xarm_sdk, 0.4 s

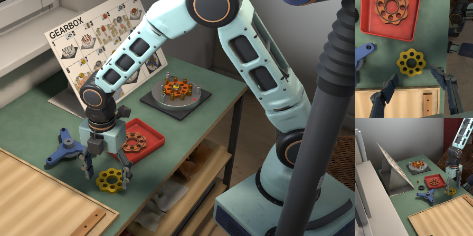R 374 281 44, 0 0 -100, -84 -54 1, 91. Base. Camera -346 660 903, 59 -50 -63, -62 -78 4
arm.set_servo_cartesian([374.1, 280.5, 44.1, 179.7, -0.1, -57.1])
arm.set_gripper_position(561)
base.move(0.0, 0.0, 0.0)

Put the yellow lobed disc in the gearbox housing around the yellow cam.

arm.set_servo_cartesian([374.0, 280.1, 39.6, 179.9, 0.2, -57.1])
base.move(-0.1, 0.1, 0.0)
